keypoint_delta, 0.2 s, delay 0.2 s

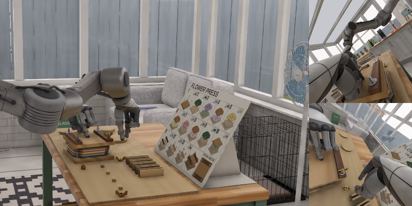R -90 422 1608, 0 100 0, 38 1 92, 8, tips 16 34 133, 17 68 134, 7 47 80, -11 44 71. L -230 444 1678, 40 81 -42, -56 58 59, 0, tips 23 -48 87, 18 -55 135, 6 -47 81, -10 -43 72. Base. Camera 526, 1 19 98, 100 -3 0

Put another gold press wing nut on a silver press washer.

R500549499503501506500501497t500500500i500500500m500500501r500500501 L501508500498502501498503500t500500500i500501499m500500501r499500500 B500500500
